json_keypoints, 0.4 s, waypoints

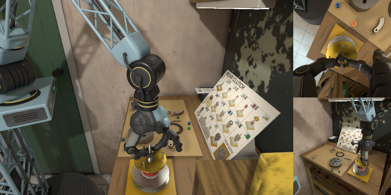R 488 -427 144, 1 0 -100, 99 12 1, 31, tips 0 -28 157, 30 103 174, 0 26 161, -30 94 176. Camera 329 -831 570, 31 83 -46, 93 -37 -4
{"arm": {"points": [486.7, -427.1, 263.6, 462.7, -430.2, 143.4, 513.0, -424.2, 143.9], "thumb": [0.0, -28.0, 157.4], "index": [30.3, 102.8, 173.5], "middle": [0.0, 25.9, 160.7], "ring": [-30.3, 94.1, 176.4]}}

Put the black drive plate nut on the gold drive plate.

{"arm": {"points": [486.9, -427.4, 254.4, 470.3, -429.4, 134.3, 505.7, -425.3, 134.6], "thumb": [0.0, -22.0, 154.8], "index": [30.3, 108.1, 169.9], "middle": [0.0, 15.8, 156.6], "ring": [-30.3, 94.3, 176.2]}}
